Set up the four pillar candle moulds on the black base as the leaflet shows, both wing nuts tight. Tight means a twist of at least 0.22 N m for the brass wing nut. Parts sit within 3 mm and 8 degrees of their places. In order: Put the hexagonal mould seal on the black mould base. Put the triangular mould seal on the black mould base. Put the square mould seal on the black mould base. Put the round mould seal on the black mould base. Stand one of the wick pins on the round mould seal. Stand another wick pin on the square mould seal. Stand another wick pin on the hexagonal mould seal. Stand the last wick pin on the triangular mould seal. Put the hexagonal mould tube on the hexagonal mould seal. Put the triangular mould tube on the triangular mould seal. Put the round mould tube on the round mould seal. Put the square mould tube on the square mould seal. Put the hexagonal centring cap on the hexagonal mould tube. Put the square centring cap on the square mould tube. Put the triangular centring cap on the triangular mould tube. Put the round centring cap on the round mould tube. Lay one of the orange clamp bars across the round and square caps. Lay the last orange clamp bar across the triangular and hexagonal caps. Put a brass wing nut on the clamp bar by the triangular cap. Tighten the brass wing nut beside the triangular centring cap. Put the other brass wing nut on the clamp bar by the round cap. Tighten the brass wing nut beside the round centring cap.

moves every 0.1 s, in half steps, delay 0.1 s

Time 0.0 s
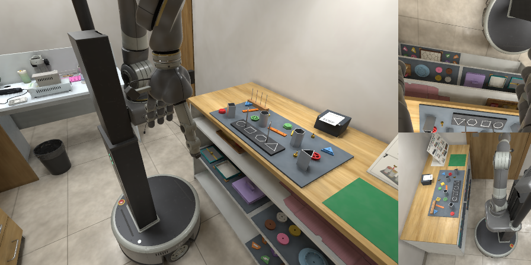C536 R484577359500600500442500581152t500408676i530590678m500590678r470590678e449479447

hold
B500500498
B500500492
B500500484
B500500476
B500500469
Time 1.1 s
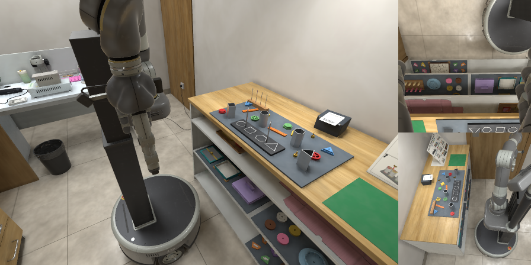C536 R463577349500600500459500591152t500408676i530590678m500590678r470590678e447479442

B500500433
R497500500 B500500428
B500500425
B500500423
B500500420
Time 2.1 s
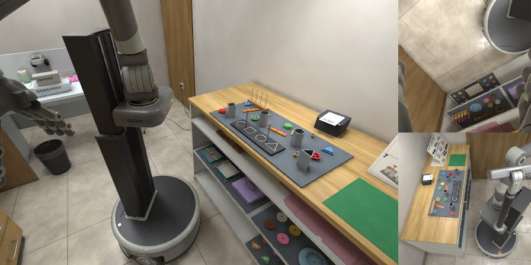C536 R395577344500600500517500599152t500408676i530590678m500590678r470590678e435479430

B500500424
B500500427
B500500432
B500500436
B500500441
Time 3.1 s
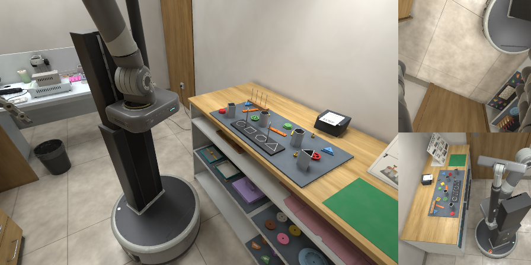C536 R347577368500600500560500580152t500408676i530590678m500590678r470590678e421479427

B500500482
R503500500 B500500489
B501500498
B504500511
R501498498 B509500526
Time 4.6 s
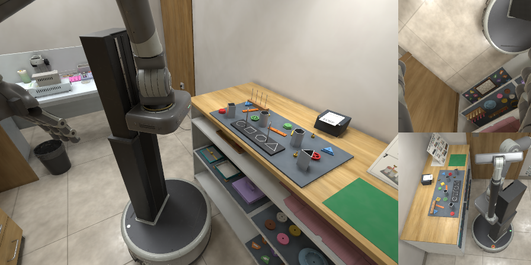C536 R407577336500600500526500597152t500408676i530590678m500590678r470590678e451479419

R496500502
R493500502
hold
hold
hold
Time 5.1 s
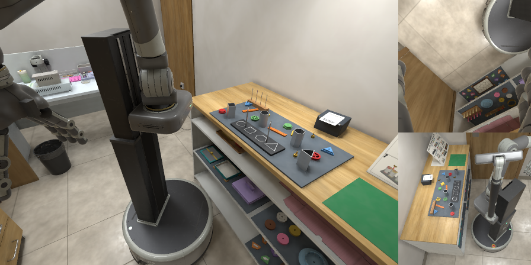C536 R411577335500600500523500597152t500408676i530590678m500590678r470590678e454479418

hold
hold
Ri500502499r500502499
Ri500511495r500511495
Ri500517491r500517491
Ri500523487r500523487
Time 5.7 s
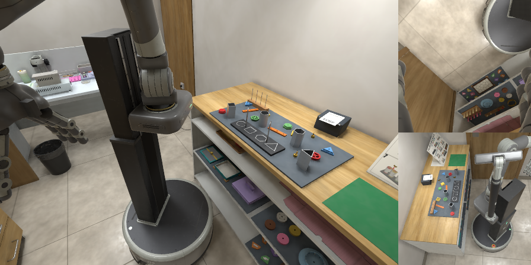C536 R411577335500600500523500597152t500408676i530594677m500590678r470594677e454479418

Ri500521487r500521487
Ri500517487r500517487
Rr500510492
hold
hold
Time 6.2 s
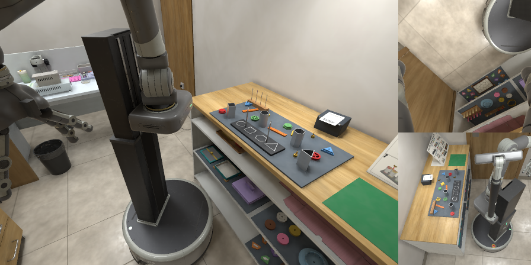C536 R411577335500600500523500597152t500407676i530622659m500590678r470623659e454479418

R511500496500498500500t500508500m500492500
R526500494500492500500t500512500i500501500m500488500
R549500492500486500500t500511499m500489499
R571500487500480500500t500509499m500490499
R597500485500474500500t500507500m500489500
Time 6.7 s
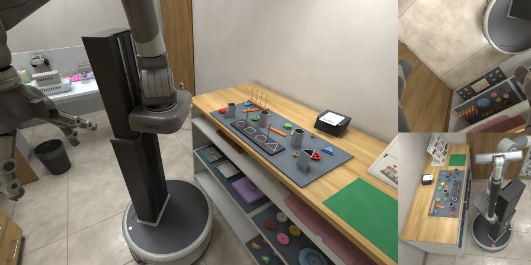C536 R417578333500600500517500598137t500418676i530626656m500578678r470625657e455479419

R617500486500468500500t500507500m500488500
R627500492500464500500t500507500m500488500
R630500498500464500500t500507500m500488500
R631504506500464500500t500508499m500488500
R629504512501462498500t500508499m500488500
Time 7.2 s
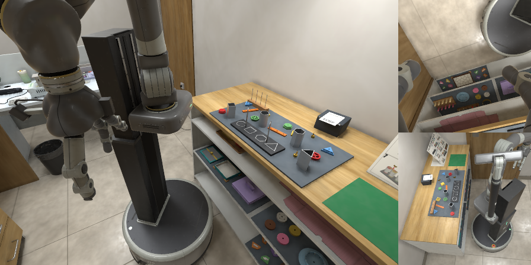C536 R448578331499600500487500599108t500429676i530625657m500561678r470625657e459478424

R629504518501462498500t500509499m500488497
R628506525500462497500t500509500m500488492
R626506531500462497500t500510500m500487486
R625506535500462500500t500510500m500495492
R624508539500462500500t500510500m500496492
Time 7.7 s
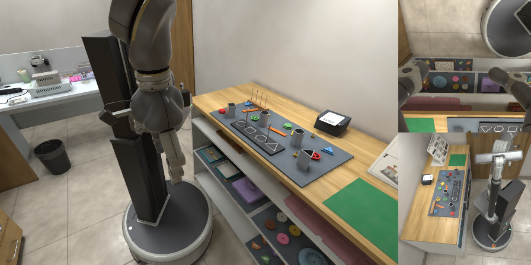C536 R484579337500600500452500588075t500441676i530625657m500540670r470625657e463478427

R624510545500462497500t500512494m500497495
R621510549500462497500t500512489
R617512554501462498500t500512485
R616514558501464498500t500509493m500497498
R615514563501464498500t500506502i500497503m500491496r500497503
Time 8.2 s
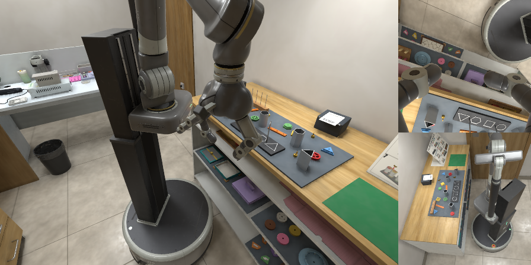C536 R518582350499600500423499564051t500459666i530625657m500534661r470625657e469478427

R611514567500464497500t500498502i500499500m500501500r500500499
R608516570500464497500t500499495i500500499r500500499
R606516573501466498500i500502498r500502498e530508486
R604518578501466498500
R599518581500466497500
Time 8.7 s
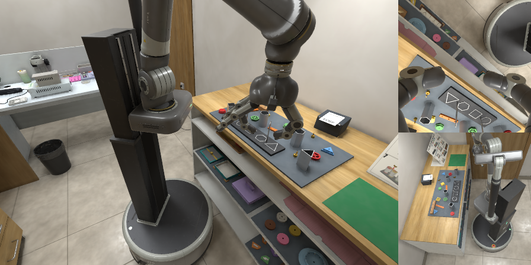C536 R549586369499600500406499534047t500464660i530624657m500534660r470624657e477480425

R595518586498468499500
R593520592500468500500
R592522593501468498500
R585522595500470497500
R581522600500470497500
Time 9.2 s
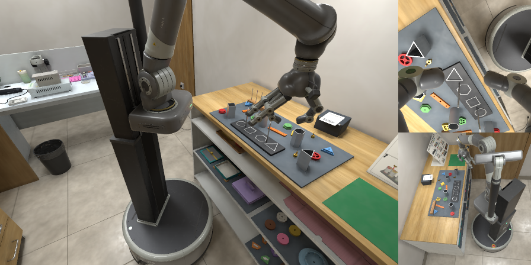C536 R576592393499600500400499503048t500463658i530625657m500534660r470625657e491484423

R577522604501472498500e551522501
R574522604501472498500e553526503
R568522605500472497500e553526511
R563524611500472497500
R559524616501474498500
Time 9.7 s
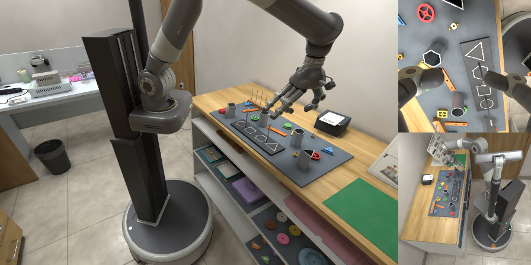C536 R597598422499600500403499475048t500463658i530625657m500534660r470625657e506491425

R555524615501476498500
R549524615501476498500
R542524611501476498500e548536533
R532520598500480497500e539532528
R522516576500484497500
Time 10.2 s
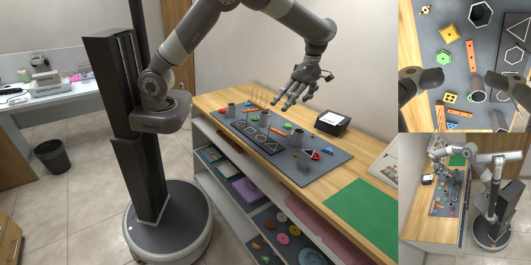C536 R611605454499600500412499452048t500463658i530625657m500534660r470625657e522501434

R514510551501490498500
R510506529501494498500
R505502512
R500500503
hold
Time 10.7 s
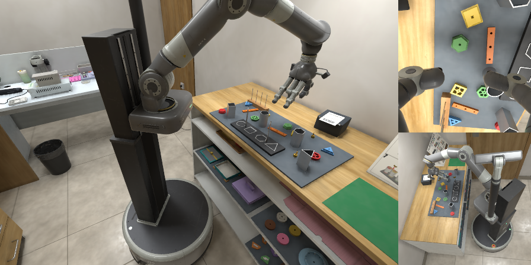C536 R615608467500600500417500444048t500463658i530625657m500534660r470625657e527505438

hold
hold
hold
R500510500
R500524503
R500546506
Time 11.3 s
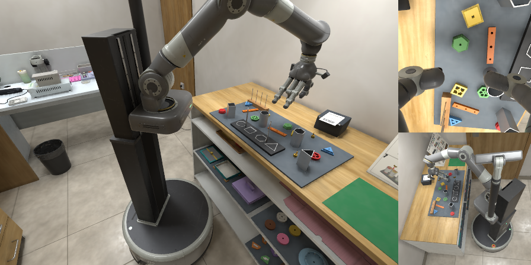C536 R615608467500600500417500445048t500463658i530625657m500534660r470625657e527505438

R501566508
R501584511
R501594511500502500500
R502588510e531538500
R501574508e525534498
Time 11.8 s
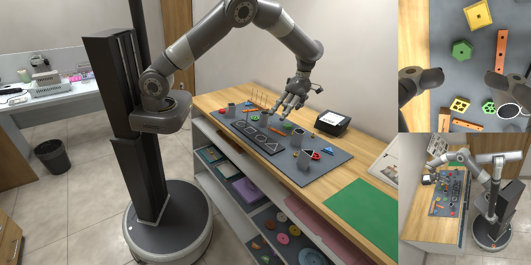C536 R616628470499600500416499445048t500463658i530625657m500534660r470625657e534513440

R499550507
R499530504
R499512502
hold
hold
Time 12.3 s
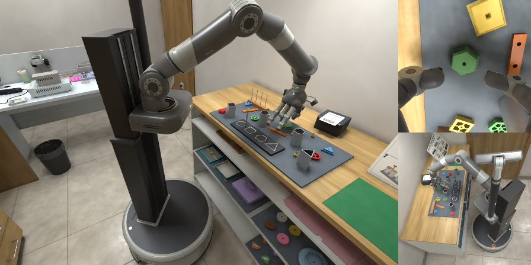C536 R616641471499600500416499445048t500463658i530625657m500534660r470625657e538519440

hold
R502512501500502500500
R500524503
R499530502
R499532502
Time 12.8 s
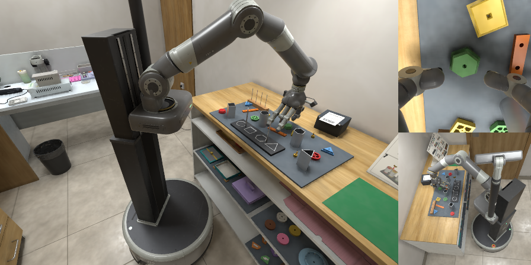C536 R616643472500600500416500446048t500463658i530625657m500534660r470625657e539520441

R500528500
R501520498
R498514499
R498510499
R500508500
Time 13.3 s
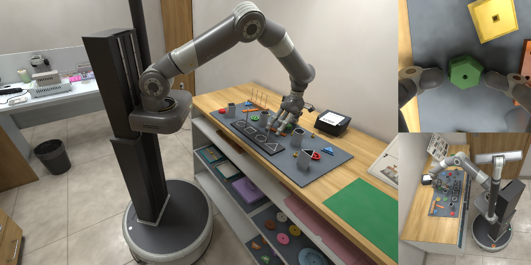C536 R616650472500600500416500446048t500463658i530625657m500534660r470625657e541524441

R500506500
hold
hold
hold
hold
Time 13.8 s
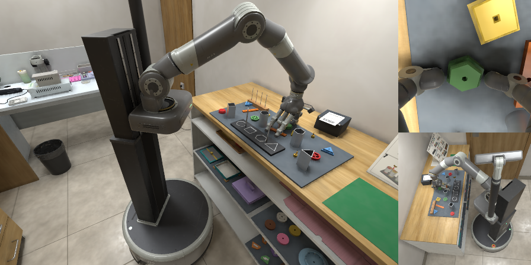C536 R616651472500600500416500446048t500463658i530625657m500535660r470625657e542524442

R500500500t500504500m500495500
R500496500
R500494500m500495500
Rt500505500m500495500
Rt500506500m500495500
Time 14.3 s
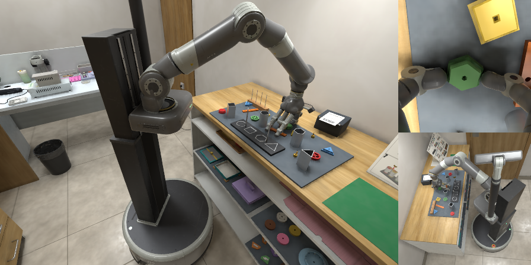C536 R616650472500600500416500446041t500466658i530625657m500530660r470625657e541524442

R500498500t500501500m500499500
Rt500502498i500498502m500496498r500498502
Rt500502498i500494505m500494497r500493506
Rt500503498i500493506r500493506
R500492500i500492506m500495499r500492506
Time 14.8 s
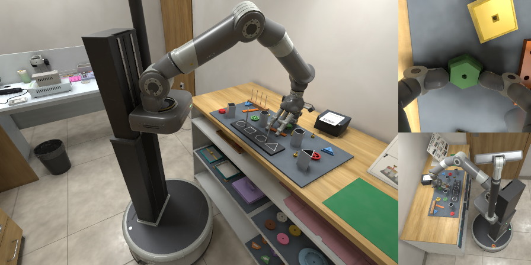C536 R616649472500600500416500446036t500468658i530623659m500528659r470622659e541523442

R500480500t500504499i500492506m500494499r500493506
R500458500t500505499i500492506r500492506
R498440499t500506498i500492505m500493497r500493505e479468490
R497422497t500506498i500492505m500491497r500497502e473462488
R491412492500500500500t500507498i500493504m500490496r500496502
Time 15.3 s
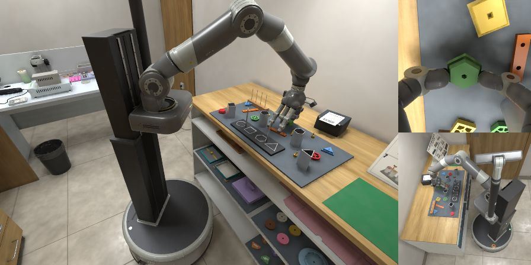C536 R616641472500600500416500446035t500469658i530610668m500527660r470611668e538519441

R478408486i500492505m500489496r500495503
R461410478t500507497i500492504r500494504
R445420466497498500500i500494503r500493504
R430436456i500496502r500495503
R421456451497498500500i500496502
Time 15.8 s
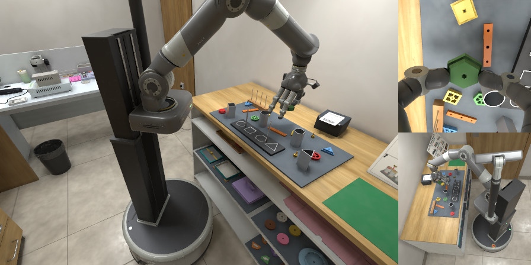C536 R607617466501600499416501445034t500469658i530598675m500527660r470603673e524502438

R418478449497498500500r500498501e427448481
R416502447497498500500e437460481
R419522447497498500500
R425544452497498500500
R434562460
